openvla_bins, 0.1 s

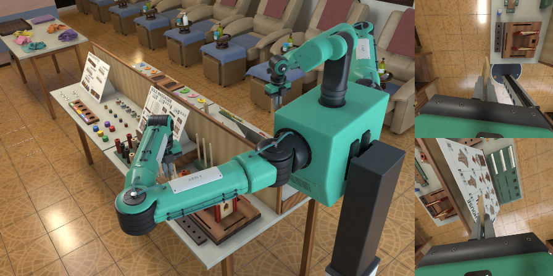R 320 -144 1688, 7 82 57, 89 -32 34, 5. L -141 128 1334, 7 82 57, 90 -30 32, 6. Base. Camera 2166, -7 -82 -57

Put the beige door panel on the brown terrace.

113 137 121 127 127 128 0 128 128 128 128 128 128 0 128 128 128
